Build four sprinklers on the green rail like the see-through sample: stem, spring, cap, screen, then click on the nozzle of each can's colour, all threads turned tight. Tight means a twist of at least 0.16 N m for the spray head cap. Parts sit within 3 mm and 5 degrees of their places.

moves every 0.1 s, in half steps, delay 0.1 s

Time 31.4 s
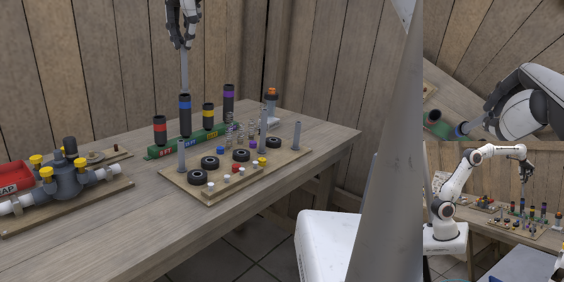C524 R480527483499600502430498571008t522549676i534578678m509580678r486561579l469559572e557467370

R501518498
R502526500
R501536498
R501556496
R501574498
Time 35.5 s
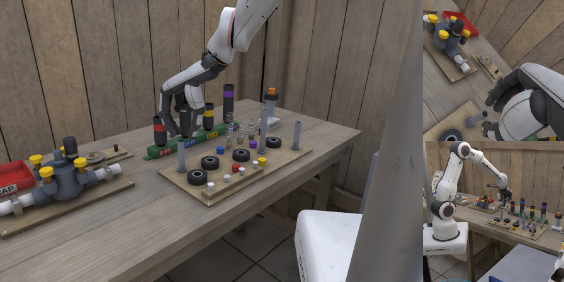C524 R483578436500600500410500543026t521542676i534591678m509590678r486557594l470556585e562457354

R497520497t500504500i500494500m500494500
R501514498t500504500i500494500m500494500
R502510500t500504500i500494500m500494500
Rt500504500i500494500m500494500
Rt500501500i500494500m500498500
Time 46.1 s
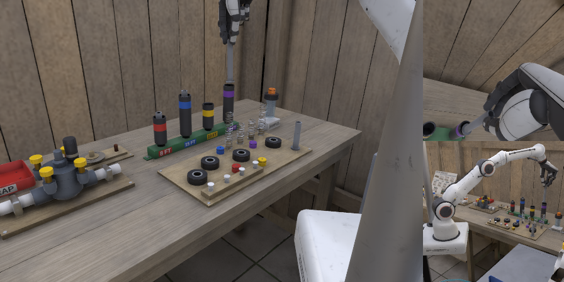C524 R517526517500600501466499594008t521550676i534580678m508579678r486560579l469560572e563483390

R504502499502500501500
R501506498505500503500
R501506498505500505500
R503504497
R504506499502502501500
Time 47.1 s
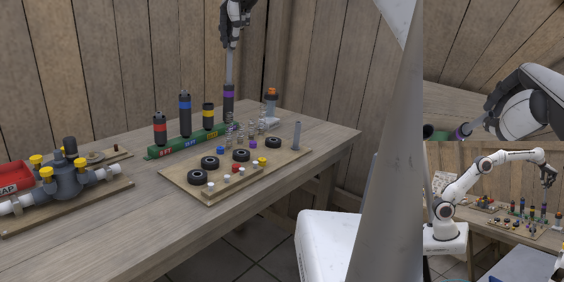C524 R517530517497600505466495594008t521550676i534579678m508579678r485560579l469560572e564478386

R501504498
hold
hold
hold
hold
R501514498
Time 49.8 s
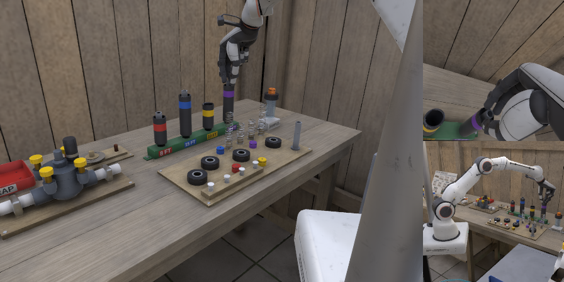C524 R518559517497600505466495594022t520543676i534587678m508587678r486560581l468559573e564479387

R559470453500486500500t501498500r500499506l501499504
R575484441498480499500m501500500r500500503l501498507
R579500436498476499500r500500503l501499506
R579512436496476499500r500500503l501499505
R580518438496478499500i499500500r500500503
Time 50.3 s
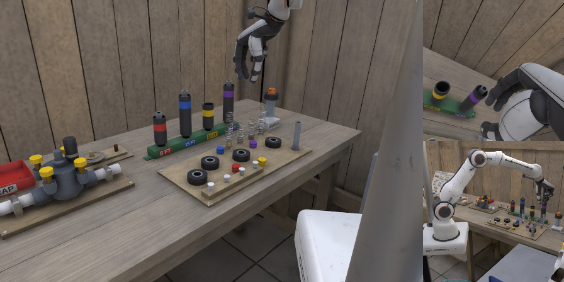C524 R535555504498600505451495587032t521539676i534593678m509593678r486557590l470556583e573468376

R580524438496476499500r500500503
R578528438496476499500r500500503
R578534438496478499500
R578536438495478497500
R576540439495478497500
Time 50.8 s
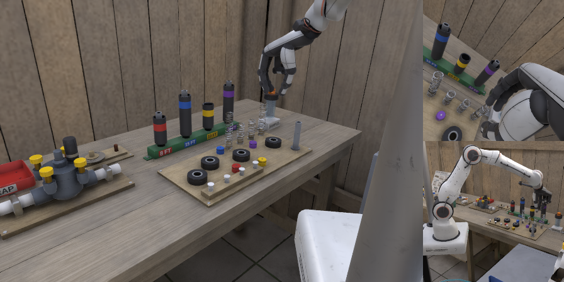C524 R555562488499600503434497575032t521539676i533593678m509593678r486557594l470556584e582461369

R573542442496478499500
R564544450496482499500
R552542459498488499500
R534536471498492499500
R519526483
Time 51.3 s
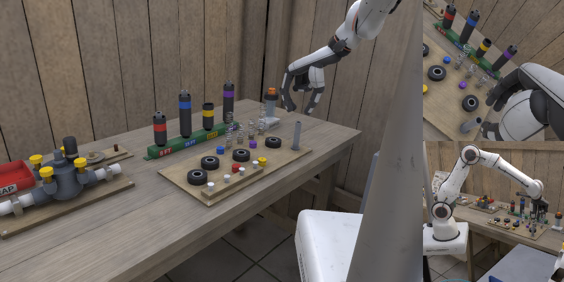C524 R572575474500600502423499563032t521539676i533593678m509593678r486557594l470556584e589461367

R506514492
hold
hold
hold
R493510497500502500500t500502500i500498500m500498500
R487522497t500504500i500496500m500495500
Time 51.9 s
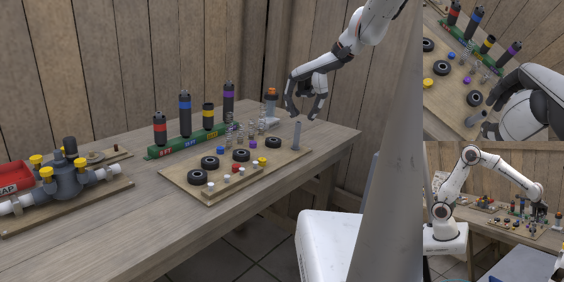C524 R573577473501600501422500563032t521539676i533593678m509593678r486557594l470556584e589461367

R489526496t500504500i500496500
R495520497t500504500i500496500m500495500
R500514498t500503500i500496500m500495500
R501510498t500503500i500495500m500495500
R501504498t500504500i500495500m500495500
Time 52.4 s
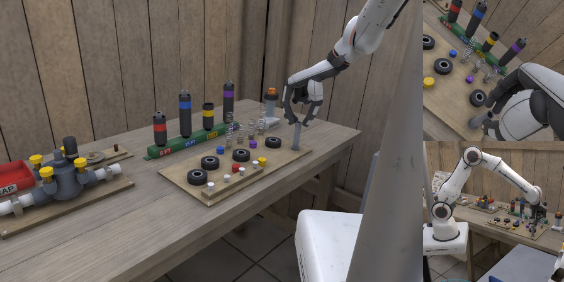C524 R571583473501600501423500564018t522545676i533587678m509584678r486557594l470556584e589463370

R501500498t500504500i500495500m500495500
Rt500504500i500495500m500495500
Rt500499500i500495500m499500500
Rt500502499i500499499m500498499
R500496498t500507498i500499499m500497498r500500498l500500499
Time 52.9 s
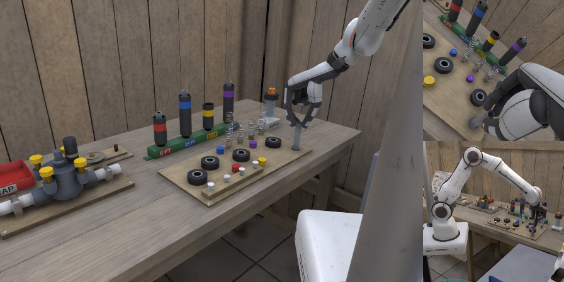C524 R571583473501600501423500564012t522547677i534580678m509580678r486557594l470556584e589463370

R492482502t501510497i499499499m500496498r500500496l501500496
R479462507t500509498i499497499r500500496l501501496
R456448514r500500496l501501496
R436442523500502500500t500507498m500495498r500500496l501501497
R419440529t500507498r500501496l501501497
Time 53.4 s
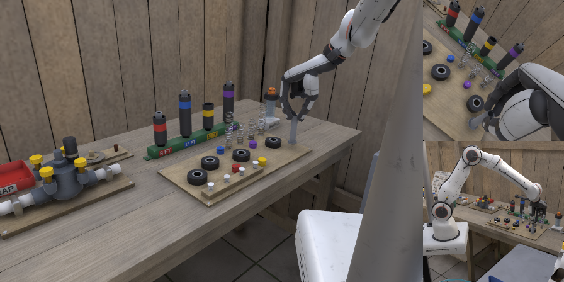C524 R564575476500600501423500564009t522549676i533581678m509580678r486557588l470557579e586461368

R413442531500504500500r500501496l500501497
R411450531
R411454531502502501500r499501496l500501497
R411456531502502501500
R409456532502504501500t500509498i499496499m499495498r500501497l500501497
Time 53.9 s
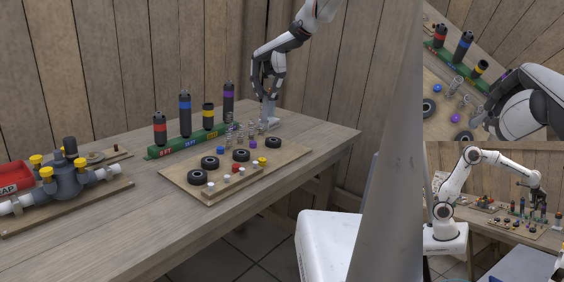C524 R543563484501600500425500566009t522549676i533581678m509580678r486558583l470558575e579462369

R409460532r500502498
R407462532502502501500t500510497i499495498m499494497
R405466535502504501500r499502499
R405468535
R415476530503502503500m500494498
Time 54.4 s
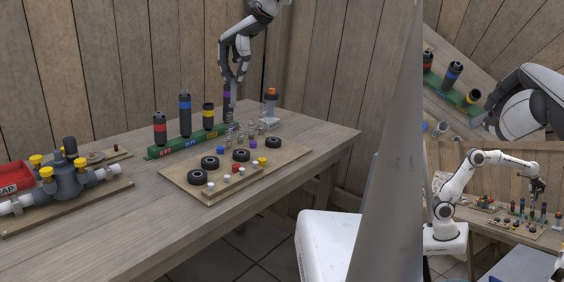C524 R517552493501600500427500568009t522550676i533580678m508580678r486560580l469559572e569468376

R428486525503502503500
R449498518
R469506509
R491506504
Rt500509498i499497499m500495498
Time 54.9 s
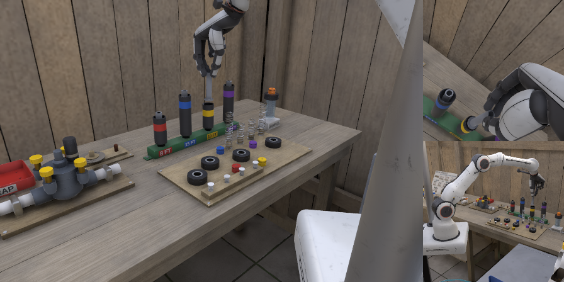C524 R499551500500600501428499569009t522550676i533580677m509580678r485561580l469559572e561476383

R501498498t500507498i500497499m500496498
hold
hold
hold
R501508498505500495500
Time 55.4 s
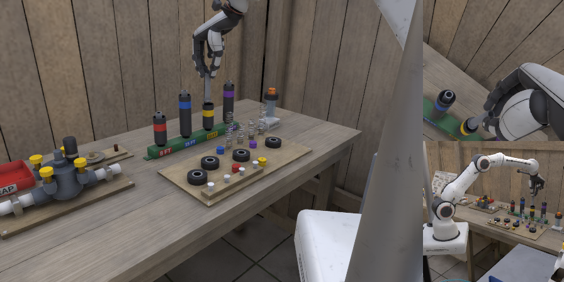C524 R499551500499600501428499569009t522549676i534580677m509580678r485561580l469559572e561476383

R500516498506500492500
R499518496505500495500
R501516498
R503522497
R502530500
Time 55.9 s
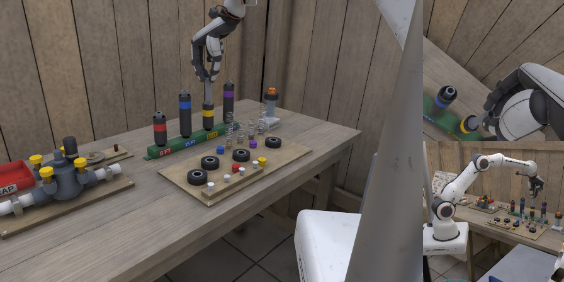C524 R499555500503600504428499569009t522549676i534580677m509580678r485561580l469559572e560476382

R501546498
R501558498
R501558498t500508498i499497499m500495498
R503544497
R503530497t500509498
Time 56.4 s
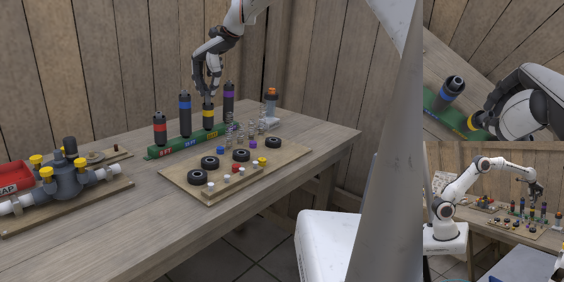C524 R499568500503600504428499569009t522549676i534580677m509580678r485561580l469559572e560478384

R501520498
R501508498
R501500498
hold
Rt500509497i499496499
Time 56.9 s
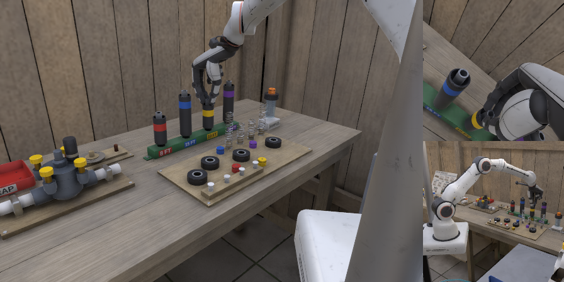C524 R499573500503600505428499569009t522549677i534580677m509580678r485561580l469559572e559479385

Rt500507498i499497499m500496498
R501500498t500502500i500499500m500499500
Rt500499500i500501500m500501500
Rt500499500i500502500m500501500
R501502498t500499500i500503500m500502500
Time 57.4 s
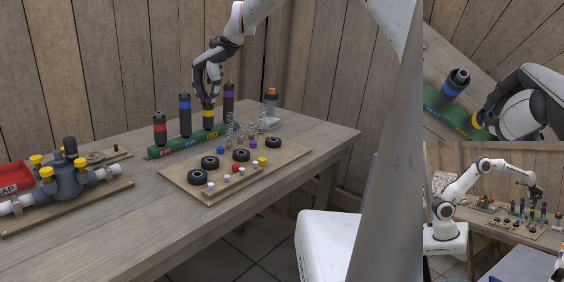C524 R499573500503600505428499569011t521548677i534580677m509581678r485561580l469559572e559479385

Rt500498500i500504500m500503500
R503498497t500495500i500508501m500508500r500499502l500499502
R508484492t500490499i500516501m500515499r500500505
R514468482i500518501m500514500r500498505l501497507
R529456458498502500500t500495500i500509500m500506500r501496506l501498505
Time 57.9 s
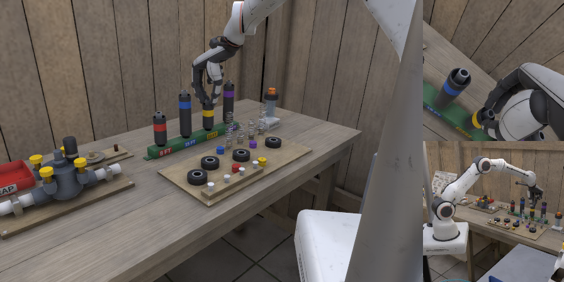C524 R499573500503600504428499569027t521542677i533589678m509590678r486560582l469558574e560479385

R546460436497502503500i501500500r500497506
R558470423497502503500i500497500r500498505l501500502
R561486418495502503500r500500503l501500502
R556500423494502501500r500500503l500500502
R546512436494502501500l500500502
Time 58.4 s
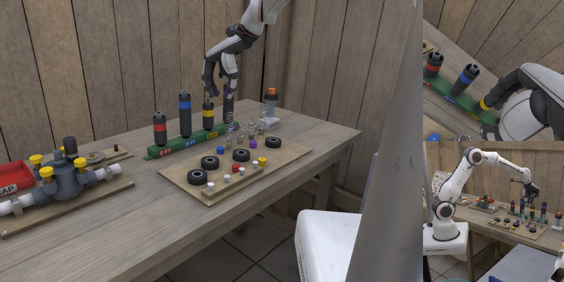C524 R511565484501600503429498571038t521536677i533596678m509596678r486556591l470556580e567464370

R531520456r500501502l500500502
R519522475l501500503
R507512488
hold
R501498498
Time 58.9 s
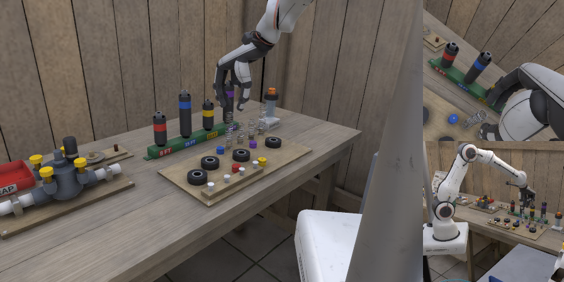C524 R518569474500600501430499571038t521536677i533596678m509596678r486557594l470556584e571460364

hold
R500500498t500503500i500498500m500497500
R493510497t500505500i500496500m500495500
R489524496t500505500m500495500
R493528497t500505500i500496500m500495500
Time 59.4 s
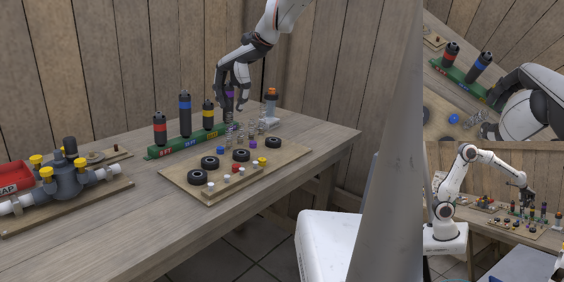C524 R517571474500600501430500571031t521540677i533593678m509593678r486557594l470556584e570461365

R500524498t500504500i500496500m500495500
R501516498t500504500i500496500m500495500
R501510498t500504500i500496500m500495500
R501504498t500505500i500496500m500495500
Rt500501500i500501500m500499500
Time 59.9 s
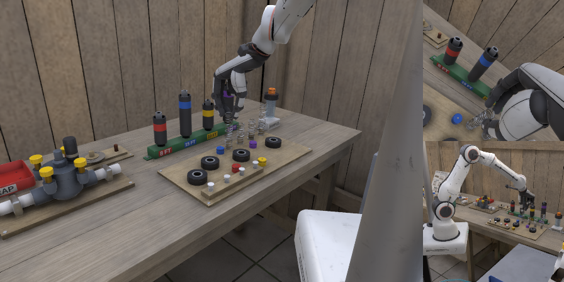C524 R516576474500600501430500571020t521546677i533588678m509586678r486557594l470556584e569462367

Rt500505498i500499499m500499499r500500499l500500499
Rt501509497i499497499m499497498r500500496l500500496
Rt501511497i499494499m499495498l501500496
R503494497r500500496l501501496
R503478497i499493498r500500496l501501497
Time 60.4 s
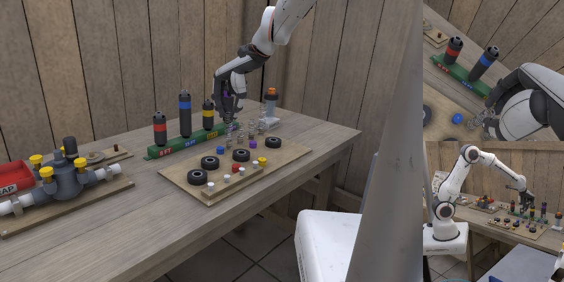C524 R516577474500600501430500571016t522548676i533588678m509584678r486557590l470556581e569462367

R502456500r500500496l501501497
R500428500i499494498r500501496l500501497
R496408499r499501496l500501497
R482398504t500509498m500497499r499501496l500501497
R467402508t501510497r499501496l500501497
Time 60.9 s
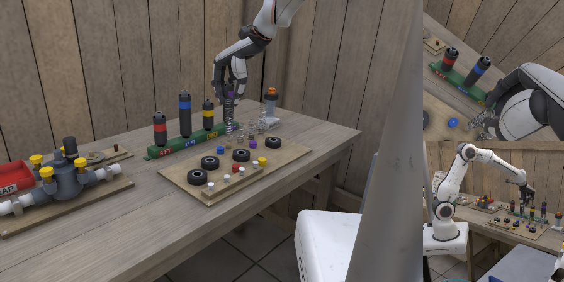C524 R515560474500600501430499571016t521548676i533587678m508583677r486558584l470558575e571458361

R451408511
R442412514t501510497r500502498
R436418517m500496498
R432424518
R428432517r499502499
